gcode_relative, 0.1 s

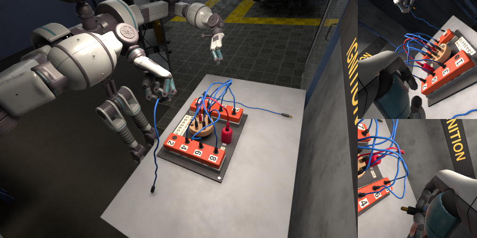R 526 -198 380, 15 -50 -85, 95 32 -2, 1, tips 24 43 133, 28 72 135, 9 57 76. L 567 366 242, 40 -19 -90, -19 94 -29, 6, tips 24 -39 133, 26 -77 135, 9 -54 93. Base. Camera 898 -598 807, -43 57 -70, 87 48 -14

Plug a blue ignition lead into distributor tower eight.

T1 G91 G1 X3.0 Y20.8 Z-12.0 A-3.2 B-1.3 C2.9 S0.0
T2 G91 G1 X0.0 Y0.0 Z0.0 A0.0 B0.0 C0.0 S6.2
